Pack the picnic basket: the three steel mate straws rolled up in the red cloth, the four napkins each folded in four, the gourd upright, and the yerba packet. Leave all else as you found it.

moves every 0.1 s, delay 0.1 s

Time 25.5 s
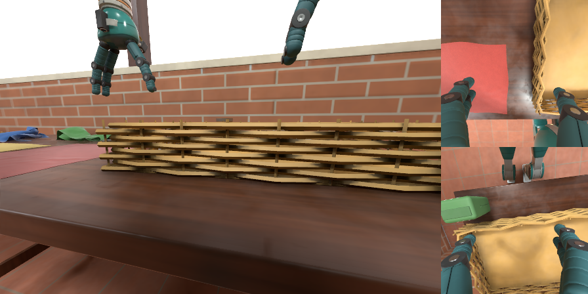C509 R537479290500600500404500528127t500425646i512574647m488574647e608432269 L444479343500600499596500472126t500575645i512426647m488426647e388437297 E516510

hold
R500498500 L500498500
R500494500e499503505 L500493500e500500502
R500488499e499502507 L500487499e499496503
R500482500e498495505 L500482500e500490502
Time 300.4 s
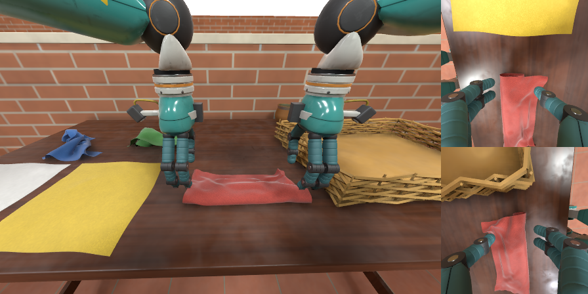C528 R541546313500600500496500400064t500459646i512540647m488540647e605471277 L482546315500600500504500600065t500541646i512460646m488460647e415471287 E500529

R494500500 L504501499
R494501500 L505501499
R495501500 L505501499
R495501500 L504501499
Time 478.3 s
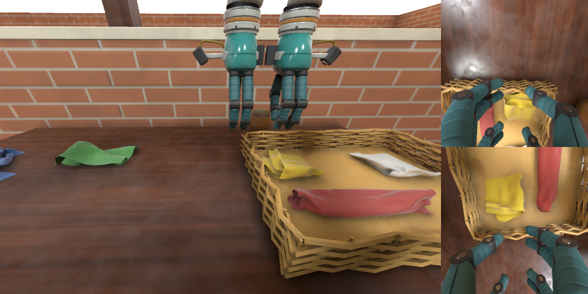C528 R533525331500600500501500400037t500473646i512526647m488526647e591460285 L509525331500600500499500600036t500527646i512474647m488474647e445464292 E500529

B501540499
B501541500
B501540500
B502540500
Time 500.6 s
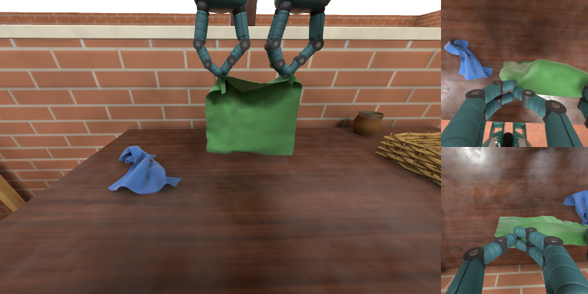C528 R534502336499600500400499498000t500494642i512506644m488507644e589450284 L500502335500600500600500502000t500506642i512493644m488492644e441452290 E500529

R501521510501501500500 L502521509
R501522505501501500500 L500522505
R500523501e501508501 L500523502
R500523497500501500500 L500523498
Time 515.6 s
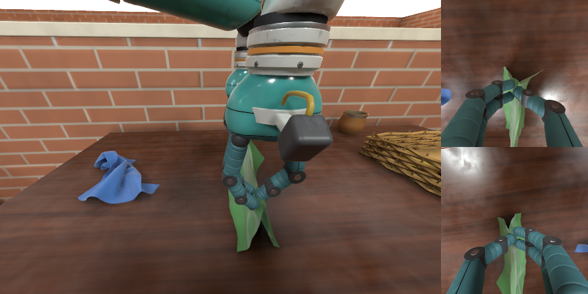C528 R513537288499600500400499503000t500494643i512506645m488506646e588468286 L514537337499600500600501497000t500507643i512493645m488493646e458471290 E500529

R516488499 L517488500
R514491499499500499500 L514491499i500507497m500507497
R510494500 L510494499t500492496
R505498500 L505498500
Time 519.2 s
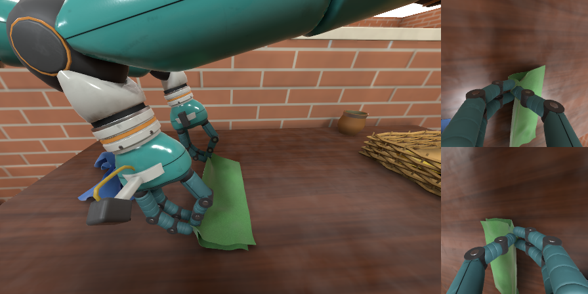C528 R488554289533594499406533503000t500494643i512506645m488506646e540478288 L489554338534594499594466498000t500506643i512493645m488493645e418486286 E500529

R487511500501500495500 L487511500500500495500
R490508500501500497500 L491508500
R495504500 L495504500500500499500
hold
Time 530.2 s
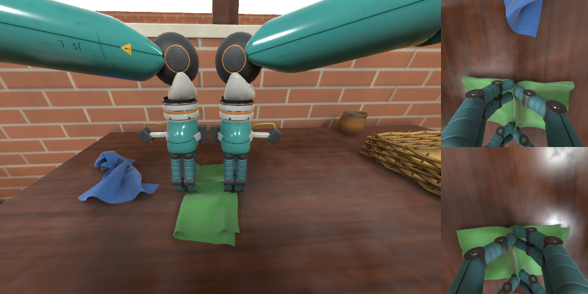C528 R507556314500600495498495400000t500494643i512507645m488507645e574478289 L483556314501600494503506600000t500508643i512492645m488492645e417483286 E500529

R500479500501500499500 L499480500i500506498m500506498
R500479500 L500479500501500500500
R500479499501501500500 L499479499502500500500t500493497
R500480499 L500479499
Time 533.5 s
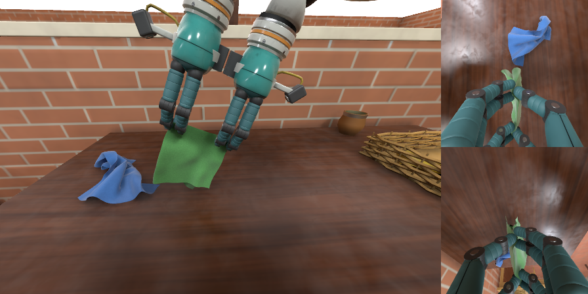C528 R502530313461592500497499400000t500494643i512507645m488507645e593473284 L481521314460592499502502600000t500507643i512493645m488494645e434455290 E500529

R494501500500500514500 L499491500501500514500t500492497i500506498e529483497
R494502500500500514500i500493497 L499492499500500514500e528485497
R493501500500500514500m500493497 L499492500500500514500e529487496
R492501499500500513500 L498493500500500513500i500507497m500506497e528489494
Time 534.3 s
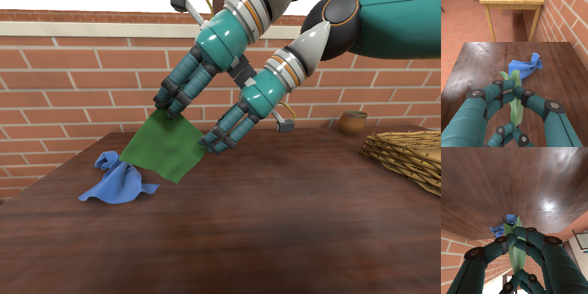C528 R495531313427569499498497400000t500494643i512507645m488507645e602488276 L479514313426568499501502600000t500507643i512493645m488494645e460444287 E500529

R490500500500500513500 L498492499500500513500e526498491
R492499500500500511500 L499493500501500511500e521500492
R494500500500500508500 L499497500500500508500e515502495
L499498500500500504500
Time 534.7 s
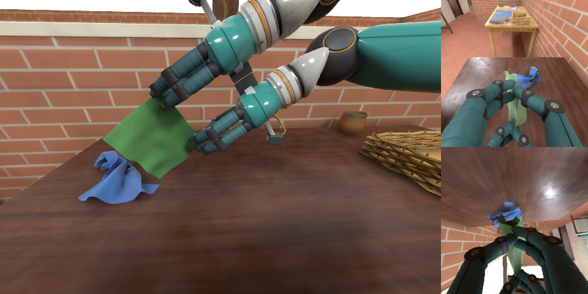C528 R490530313416554499499497400000t500494643i512507645m488507645e602497273 L478510313415552500501502600000t500507643i512493645m488494645e470442283 E500529

R499501500500500501500
L500499500
hold
hold
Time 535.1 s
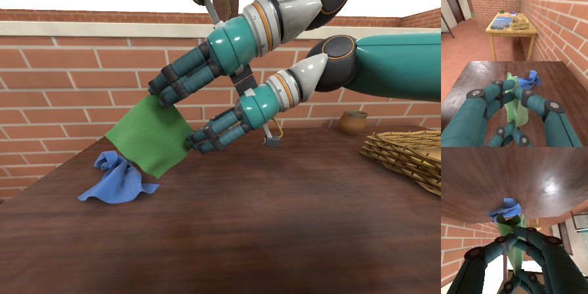C528 R490529313414550500499497400000t500494643i512507645m488507645e602499272 L478509313413549500501502600000t500507643i512493645m488494645e472442282 E500529

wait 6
Rt500506498i500494498m500494498
R499500500t500501500i500499499m500499500
R498501500t500490502i500508501m500508501
R497502500t500491502i500507501m500507501
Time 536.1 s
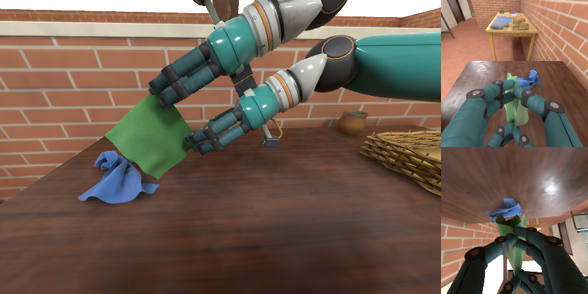C528 R489529313414551500499497400000t500494643i512507645m488507646e602499272 L478509313413549500501502600000t500507643i512493645m488494645e472442282 E500529

R497502500t500485502i500513501m500512501
R498501500t500494501i500505501m500505501
R498501500t500492500i500508500m500508500
R498501500t500496500i500504500m500504500
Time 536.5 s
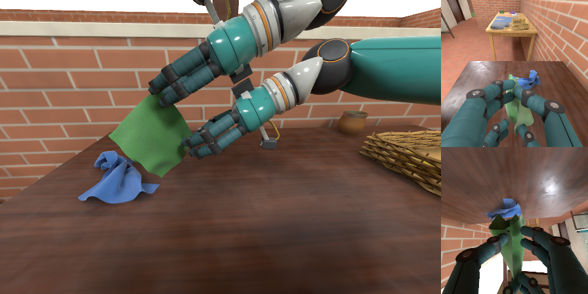C528 R488530313414551500499497400020t500481645i512518647m488517647e601499272 L478509313413549500501502600000t500507643i512493645m488494645e472442282 E500529

R498501500t500496500i500505500m500505500
hold
R499500500
hold
hold
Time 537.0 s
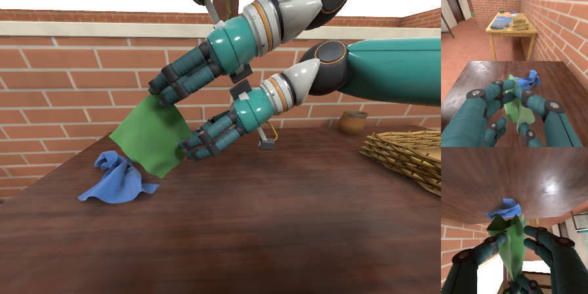C528 R487531313414551500499497400030t500476645i512523647m488523647e601500272 L478509313413549500501502600000t500507643i512493645m488494645e472442282 E500529

hold
hold
R500500502t500499500i500501500m500501500
R500500503t500497500i500503500m500503500
R501499504t500497500
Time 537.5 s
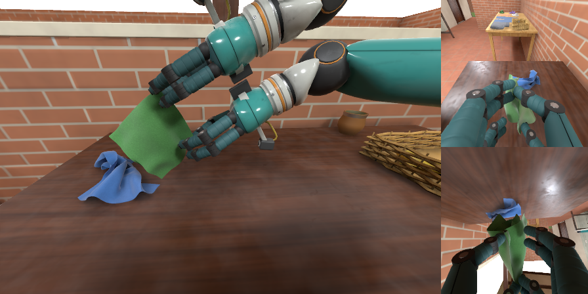C528 R487531313414551500499497400031t500476645i512524647m488524647e601500273 L478509313413549500501502600000t500507643i512493645m488494645e472442282 E500529

R501499504t500497500i500503500m500503500
R501499503t500498500
R500500503
R500500502
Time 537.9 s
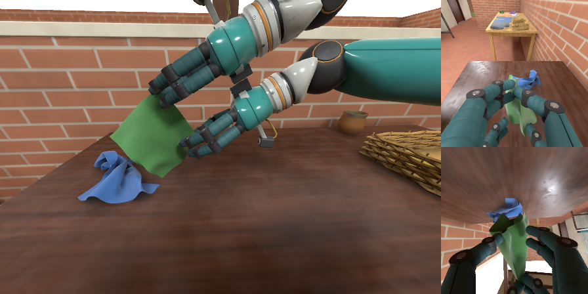C528 R488530315414551500499497400038t500472646i512527647m488527647e600500273 L478509313413549500501502600000t500507643i512493645m488494645e472442282 E500529

hold
hold
hold
hold
R502499500t500499500m500501500e502496500
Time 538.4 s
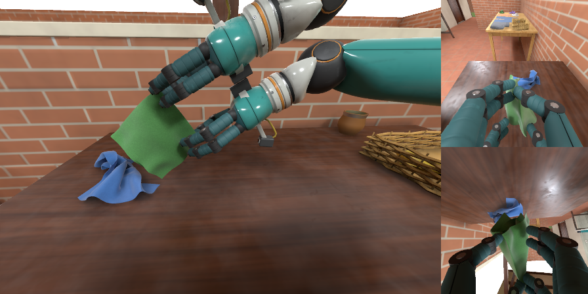C528 R488530315414551500499497400038t500472646i512527647m488527647e600500273 L478509313413549500501502600000t500507643i512493645m488494645e472442282 E500529

R503499500t500498500i500502500m500502500
R505497500
R506497500t500497500i500503500m500503500
R506496501
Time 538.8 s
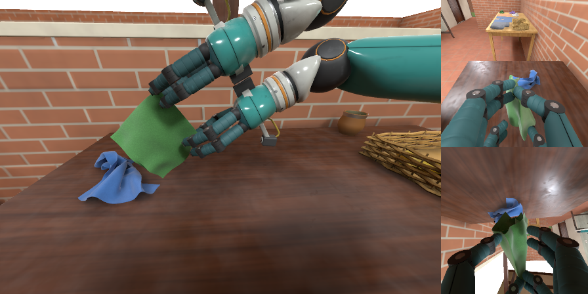C528 R489530315414551500499497400042t500470646i512529647m488529647e601499273 L478509313413550500501502600000t500507643i512493645m488494645e472443282 E500529

R506496501t500498500i500502500
R505497500
R504498500
hold
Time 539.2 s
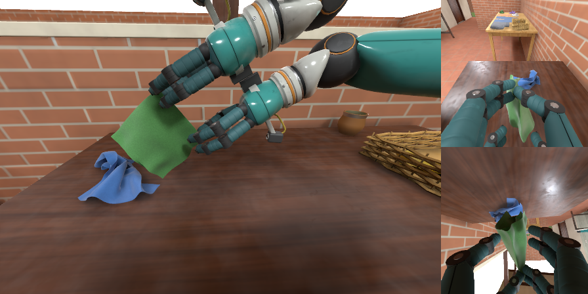C528 R492528315414551500499497400046t500468646i512531647m488530647e603498272 L478509313413549500501502600000t500507643i512493645m488494645e472443282 E500529

hold
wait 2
R502497501500499502500 L500496500500501500500
R505494502501498505500t500501500i500499500m500499500 L500490499500502500500e503487495
R508491503501497507500t500504499i500496499m500496499 L500484499500503500500e505479491
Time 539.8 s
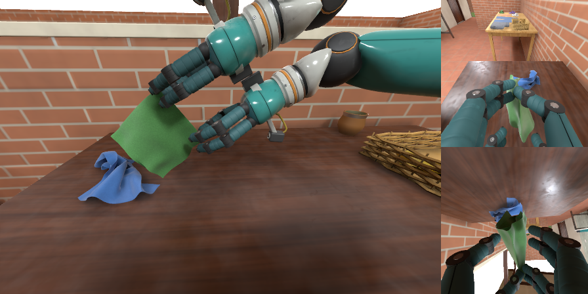C528 R492527316413550499499497400046t500468646i512531647m488530647e603498271 L478509313413549500501502600000t500507643i512493645m488494645e472442282 E500529

R509488503500496508500t500503500i500497500m500498500 L500480498500503500500e505476488
R508487504500495509500t500504499i500497499m500496499 L500478498500504500500e505474486
R507487505500495509500t500501500i500498500m500498500 L499477498500504500500e505475486
R506488504500495509500t500503500i500497500m500497500 L499479498500504500500e501479489
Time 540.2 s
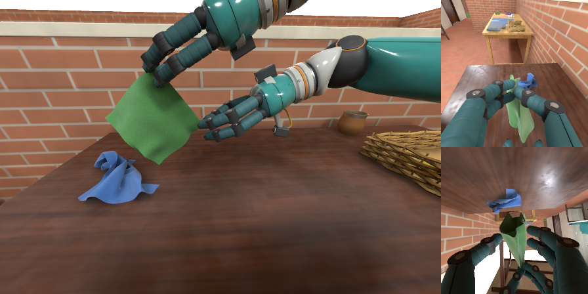C528 R496522317408539495505499400040t500472645i512528646m488528646e604502269 L478500313413550505507502600000t500507643i512493645m488494645e474432277 E500529

R505486504501496510500t500501500i500499500m500499500 L500477499500504500500
R502487504500496510500t500503500i500498500m500497500 L500478498499504500500
R501487504499495509500t500499500i500501500m500501500 L500477498500504500500
R500486504499495509500t500503500i500498500m500498500e485513501 L500477498500504501500
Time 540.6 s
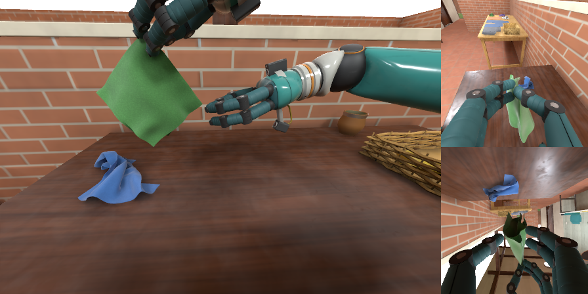C528 R498516319404525488512500401035t500474645i512526646m488525646e601507268 L478491312414550510513502599000t500507643i512493645m488494645e473423273 E500529

R500486505499496509500t500499500i500500501m500500501e481516500 L500477498500504501500
R499488505498496509500t500503500i500497500m500497500e480515501 L500477498500504500500
R498487504498496509500t500499500i500499500m500499500e479512503 L500477498500504500500
R497487504498496509500t500500501e478512503 L500478498500504500500
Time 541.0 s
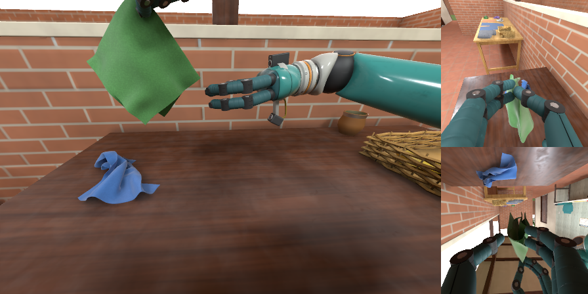C528 R498510321402512481519500402033t500475645i512525647m488524647e593513269 L478480311415549516519502598000t500507643i512493645m488494645e471416268 E500529

R497486504498496509500m500501500e477509504 L500477499500504500500
R497489503499496507500e481506504 L500482499500504500500
R497492503499497505500e486503503 L500487499
Re492502501 L500494500500501501500
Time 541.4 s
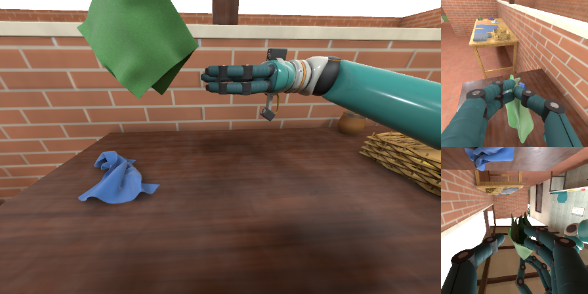C528 R497504322403499475525501403033t500475646i512524647m488524647e584517270 L478471311416550521525502597000t500507643i512493645m488494645e469410265 E500529

hold
R500500500 L500500500500500500500
hold
hold
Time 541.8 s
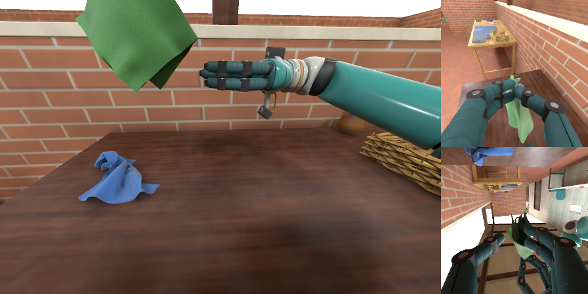C528 R496503323404496474526500404033t500475646i512524647m488524647e582517271 L478469311416549522526502596000t500507643i512493645m488494645e468409264 E500529

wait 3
R496500499m500499500
R490501498t500502500i500499500
R484501497t500501500
R480500496t500502500
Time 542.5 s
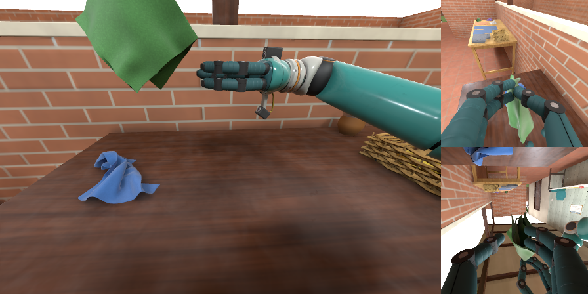C528 R494503322404497474526500404032t500475646i512524647m488524647e581517271 L478469311416549522526502596000t500507643i512493645m488494645e468409264 E500529

R479500496i500499500m500499500
R479501496
R479501496i500498500m500498500
R480501496t500501500i500499500m500499500
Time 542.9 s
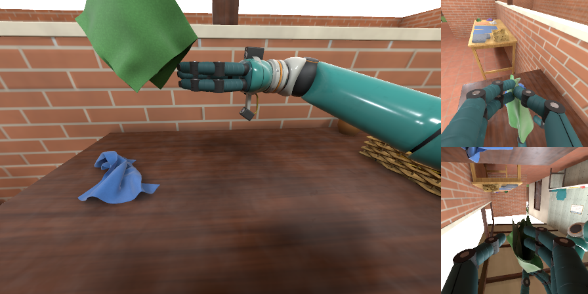C528 R485503321404496474526500404029t500477646i512523647m488523647e576519271 L478469311416549522526502597000t500507643i512493645m488494645e468409264 E500529

R483501497i500499500m500499500e494500502
R488500498i500499500m500499500e497499502
R494500499
hold
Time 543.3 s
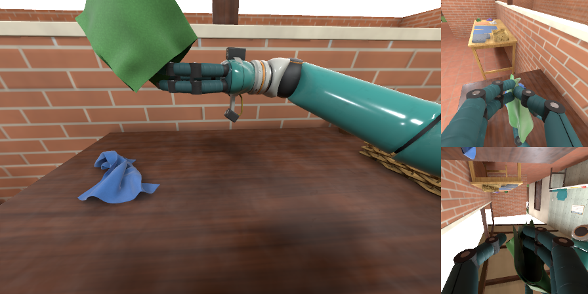C528 R478503319404496474526500404027t500478646i512522647m488522647e573519272 L478469311416549522526502596000t500507643i512493645m488494645e468409264 E500529

hold
hold
hold
hold
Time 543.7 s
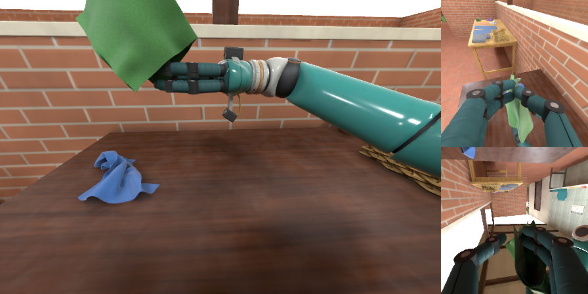C528 R477503319404496474526500404026t500478646i512521646m488521647e573519272 L478469311416549522526502596000t500507643i512493645m488494645e468409264 E500529

hold
hold
hold
hold
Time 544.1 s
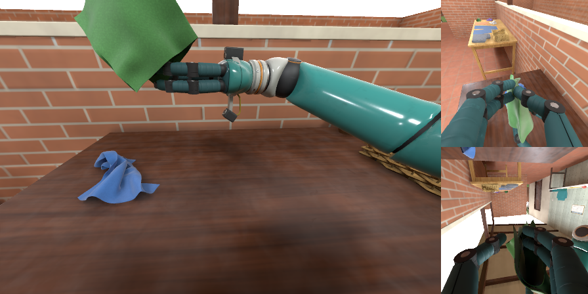C528 R477503319404496474526500404026t500478646i512521646m488521647e573519272 L478469311416549522526502596000t500507643i512493645m488494645e468409264 E500529

hold
Rt500506500i500495500m500495500
hold
Rt500506500i500495500m500495500
Rt500506500i500495500m500495500
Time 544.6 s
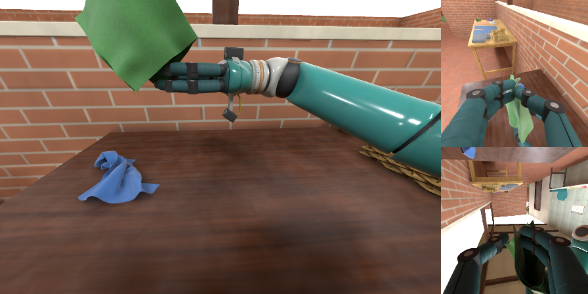C528 R477503319404496474526500404018t500483646i512517647m488517647e573519272 L478469311416549522526502596000t500507643i512493645m488494645e468409264 E500529

Rt500506500i500495500m500495500
Rt500506500i500495500m500495500
Rt500506500i500495500m500495500
Rt500506500i500495500m500495500
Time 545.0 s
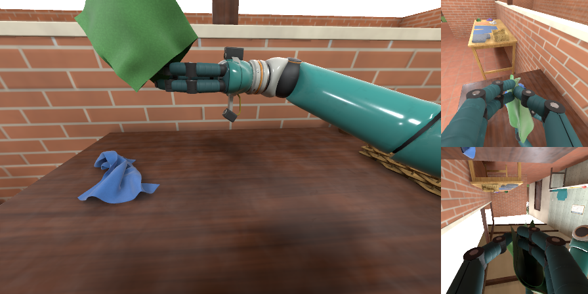C528 R477503319404496474526500404005t500490646i512512647m488512647e573519272 L478469311416549522526502596000t500507643i512493645m488494645e468409264 E500529

Rt500506500i500495500m500495500
Rt500506500i500495500m500495500
Ri500494500m500494500
Rt500504499i500493499m500493499
